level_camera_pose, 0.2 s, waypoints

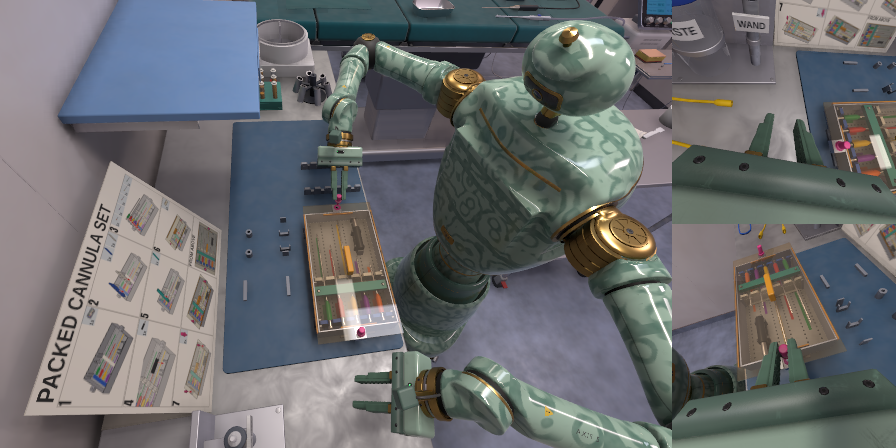R 62 623 526, 5 64 -77, -100 0 -6, 12. L 98 607 75, -69 72 9, 12 -1 99, 28. Base. Camera 727, 7 82 57, 100 -9 0
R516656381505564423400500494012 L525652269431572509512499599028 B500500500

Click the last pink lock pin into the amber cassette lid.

R515658382505564423400500493000
